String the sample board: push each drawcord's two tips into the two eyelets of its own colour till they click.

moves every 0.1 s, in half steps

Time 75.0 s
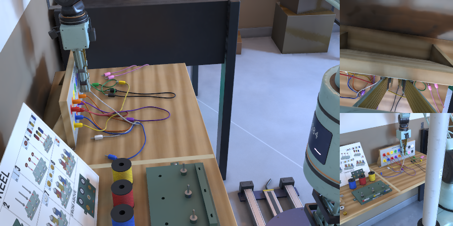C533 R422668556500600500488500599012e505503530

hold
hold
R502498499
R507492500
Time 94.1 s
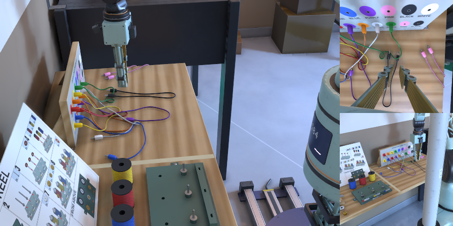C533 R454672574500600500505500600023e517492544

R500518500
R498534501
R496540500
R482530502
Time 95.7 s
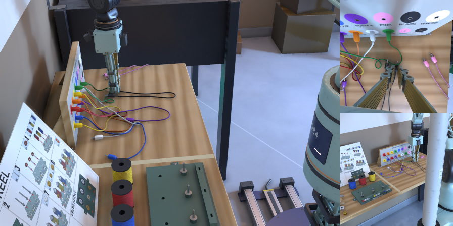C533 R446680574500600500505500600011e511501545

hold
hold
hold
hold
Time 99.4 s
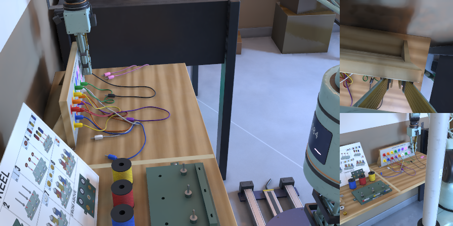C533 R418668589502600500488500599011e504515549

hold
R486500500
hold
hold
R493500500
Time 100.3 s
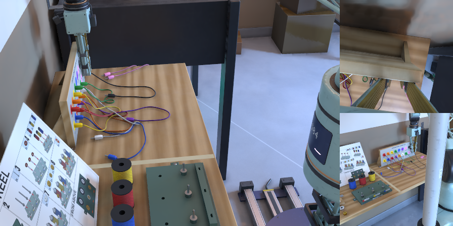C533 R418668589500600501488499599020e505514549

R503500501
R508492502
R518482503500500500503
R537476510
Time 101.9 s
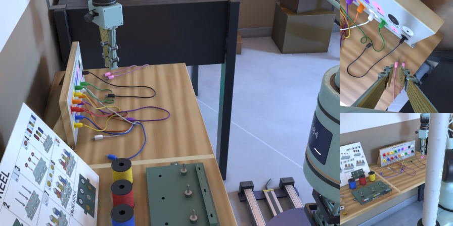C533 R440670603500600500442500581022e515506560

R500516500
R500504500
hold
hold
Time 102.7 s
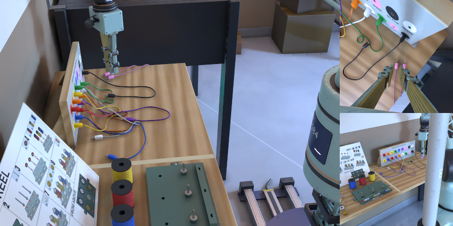C533 R440675603500600500443500582022e514508560

R502532499
R500526500
R500516500
R500506500
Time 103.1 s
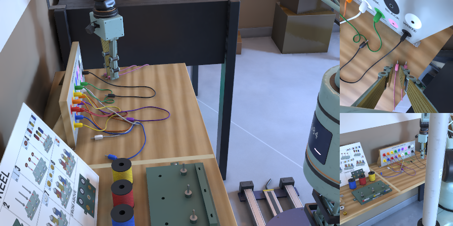C533 R440680603500600500443500582022e512512561

hold
hold
R500498500500500500478
hold
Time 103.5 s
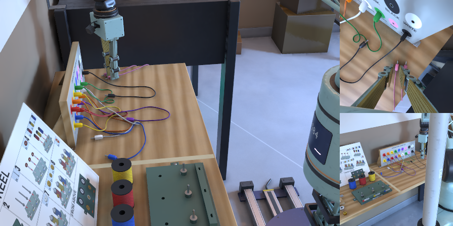C533 R440680603500600500443500582022e512512561

hold
hold
hold
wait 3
R500490500
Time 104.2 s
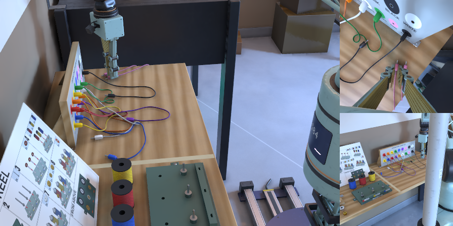C533 R440680603500600500443500582011e512512561

R500476500
R497450495
R495434489500502500500
R488434474501512497500
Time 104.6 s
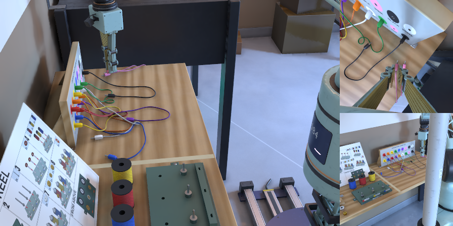C533 R439671602499600500444499583011e515506559

R481448462499524498500
R475470450499532498500
R473482444499534498500
R471492440500536500500
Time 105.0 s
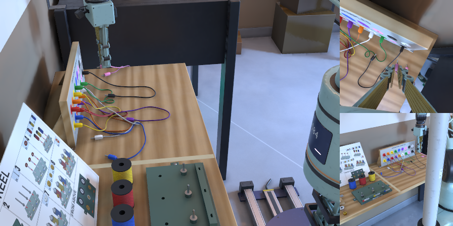C533 R435663592500600501462499593011e514501552

R469496441500536500500
R476496451498532501500
R481502462498526501500
R483516473498516501500
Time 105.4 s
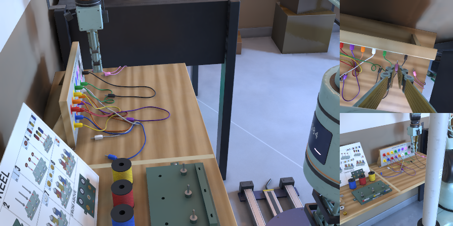C533 R430662582500600501485499599011e511501545

R480528477498506501500
R481528486
R482518495498500501500
R482508497
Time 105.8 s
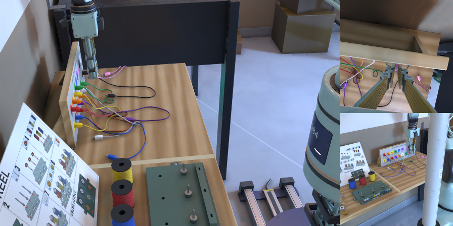C533 R426667579500600500488500599011e508505544

R480506499
R482502497
R484498498501500502500
R490500499
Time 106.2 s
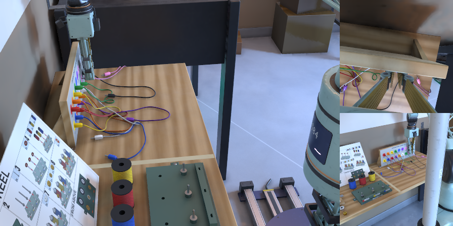C533 R422668578500600500488500599011e506508544

R494500499
hold
hold
hold
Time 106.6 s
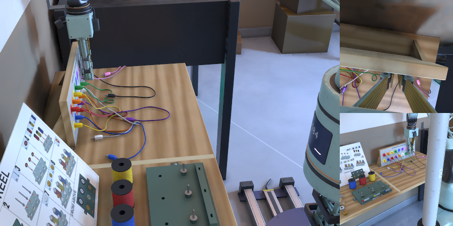C533 R422668578500600500488500599011e506508543

R493500500
R487500499
R482500497
R482500497
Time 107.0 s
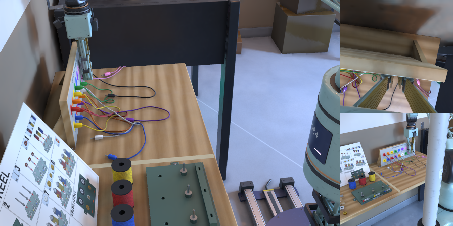C533 R421668578501600500488500599011e505509543

R483500499
hold
hold
R494500499
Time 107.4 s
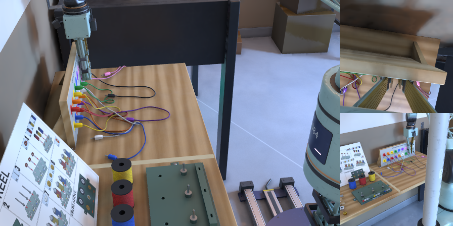C533 R420668578501600500488500599011e505510543

R497500499501500502510
R497500499501500502508
hold
hold
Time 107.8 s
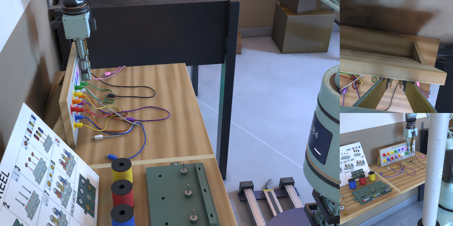C533 R419668578501600501488499599019e505510543

R503500501
R507494500
R513484501498500501503
R526476495498502501500
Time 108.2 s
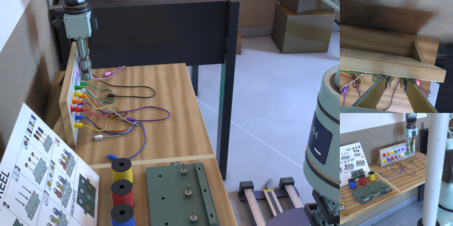C533 R420667578500600501488500599019e506508543

R539474487500506500500
R558484472500516500500
R572498461500526500500
R577504458499528498500
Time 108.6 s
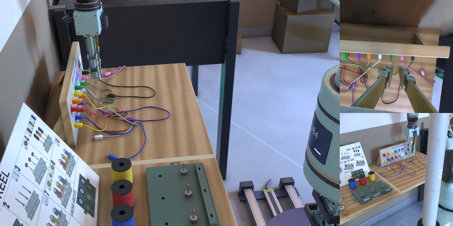C533 R432663573499600501499499600022e512497540

R569504460499524498500
R554504470498518497500
R538504478498512497500
R520502487
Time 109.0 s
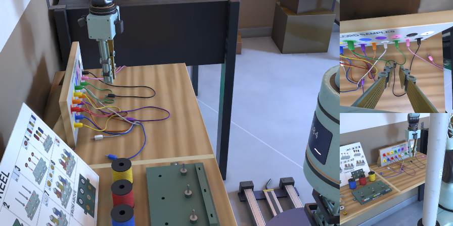C533 R444664566498600501513499599022e517490537

R510500494500504496500
R503500498
hold
hold
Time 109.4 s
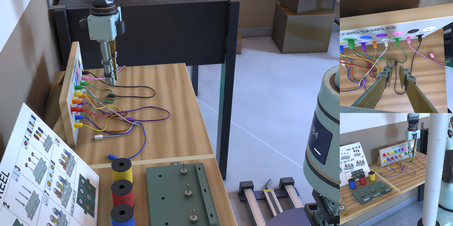C533 R445664565500600501515499599022e517490537

hold
R500514500
R502528499
R500548500
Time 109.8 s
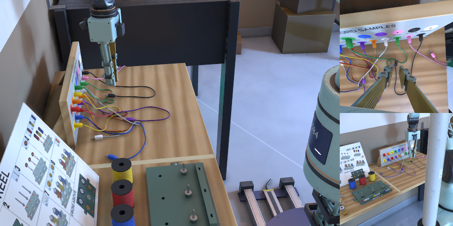C533 R445667565500600501515499599022e515491537

R503556501
R501556502
R500544500
R500526500
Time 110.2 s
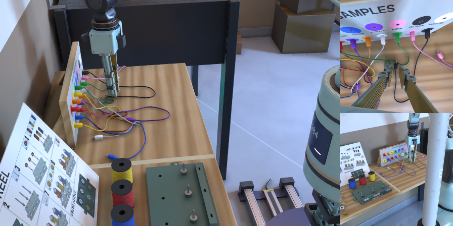C533 R446678565501600500515500599022e511498539

R500518500
hold
hold
hold
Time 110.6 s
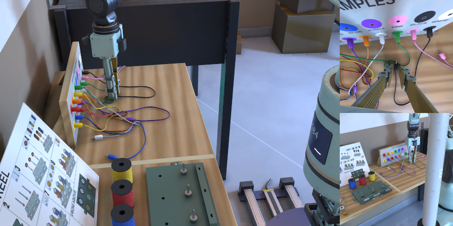C533 R446680565500600501515499599022e510500540

R500502500500500500478
hold
hold
hold
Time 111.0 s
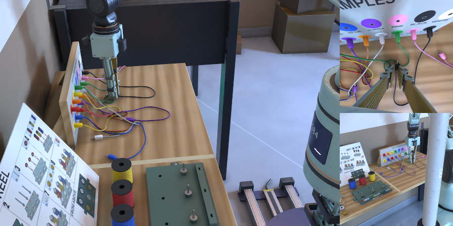C533 R446680566500600501515499599012e510500540

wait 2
R500488500
R500472500
R500444500
R495422503499498498500
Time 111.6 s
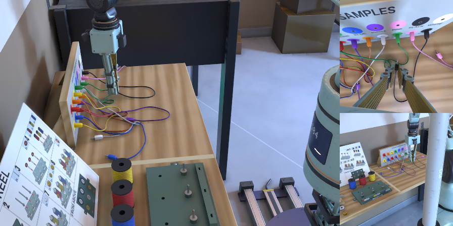C533 R446674566499600501515499599012e512496539

R478412517499490498500
R458414531499482498500
R442432547498474497500
R434450552499470498500
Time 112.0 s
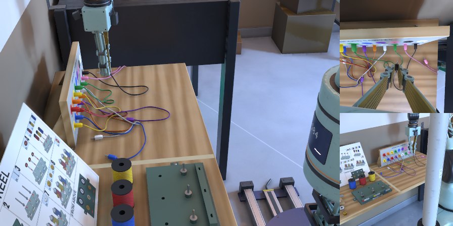C533 R438657571500600500503500600012e517490539

R439472546500474500500
R452482533501482502500
R462494519502490503500
R469504508
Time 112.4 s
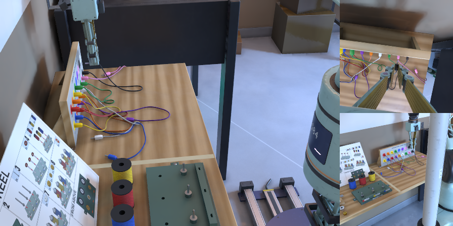C533 R428652578501600499489501599012e513496542

R472506501
R476504499
R480500499
R484500498
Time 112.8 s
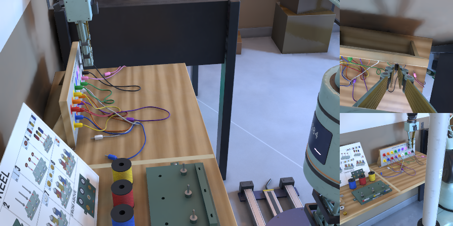C533 R423653578501600500488500599012e511500542

R490500499
R493500500
hold
hold
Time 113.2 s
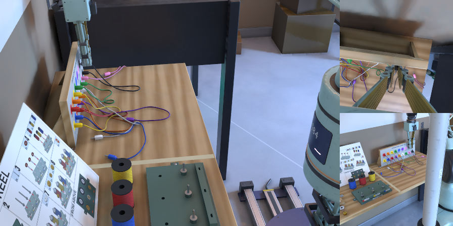C533 R422653578501600500488500599012e510500541

hold
R493500500
R487500499
R483500499
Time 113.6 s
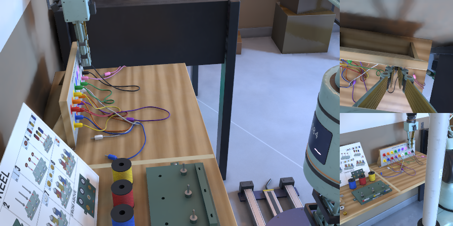C533 R421653578501600500488500599012e510501541

R482500497
R483500499500500504500
hold
hold
